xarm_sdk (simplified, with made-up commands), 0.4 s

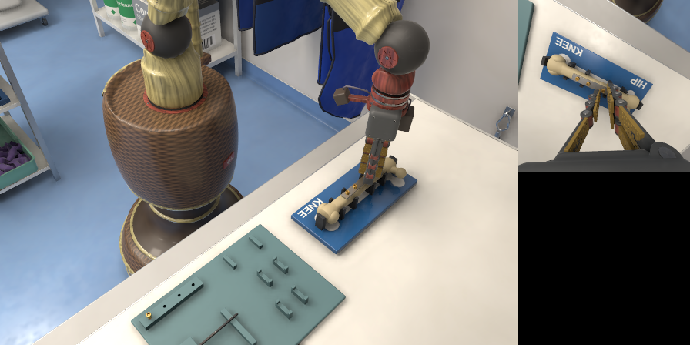R 645 -158 78, 0 0 -100, -20 98 0, 14. Base. Camera 757 -825 730, -34 61 -72, 88 48 0
arm.set_servo_cartesian([644.9, -158.4, 77.9, 179.9, 0.1, -168.7])
arm.set_gripper_position(92)
base.move(0.0, 0.0, 0.0)

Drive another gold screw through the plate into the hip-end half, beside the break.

arm.set_servo_cartesian([641.6, -154.3, 77.5, 180.3, 0.1, -115.3])
base.move(-0.2, 0.0, 0.0)
